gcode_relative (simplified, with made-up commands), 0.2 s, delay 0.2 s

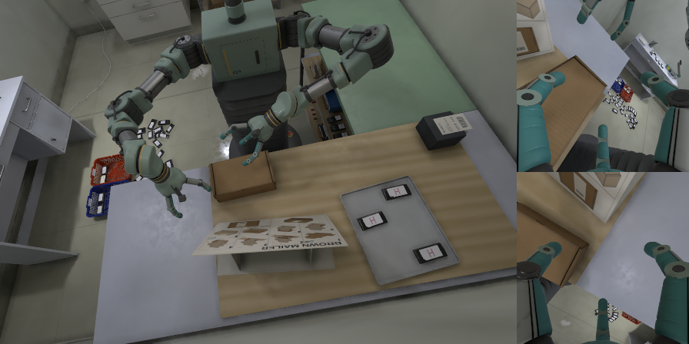R 605 -260 1035, 9 15 -98, 9 -99 -14, 130, tips 0 -73 147, 63 37 146, -63 37 146. L 452 -75 1042, 23 -85 -47, -24 -52 82, 120, tips 0 68 146, 59 -34 146, -59 -34 146. Base. Camera 924 43 1785, -43 -7 -90, 12 98 -13

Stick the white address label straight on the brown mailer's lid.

T1 G91 G1 X0.0 Y0.0 Z0.0 A0.0 B0.0 C0.0 S130.6
T2 G91 G1 X0.5 Y0.2 Z-0.2 A0.0 B0.0 C0.0 S120.3
